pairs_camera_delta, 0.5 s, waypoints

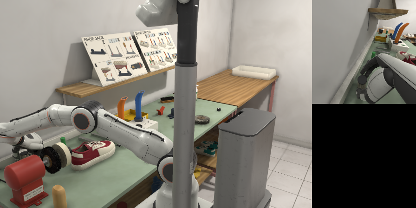R -654 252 1451, -39 72 57, 57 -29 76, 51, tips 21 30 176, 34 103 178, 9 103 178, -14 57 93, -30 55 85. Base. Camera 762, 0 -95 -32

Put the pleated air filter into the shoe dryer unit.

position x=+0 y=+0 z=+0 grip=-16 thumb thumb_x=+0 thumb_y=+7 thumb_z=+0 index index_x=+0 index_y=-10 index_z=+0 middle middle_x=+0 middle_y=-10 middle_z=+0 ring ring_x=+0 ring_y=+0 ring_z=+0 little little_x=+0 little_y=+0 little_z=+0 | base forward=+0 left=+0 turn_left=+0.0
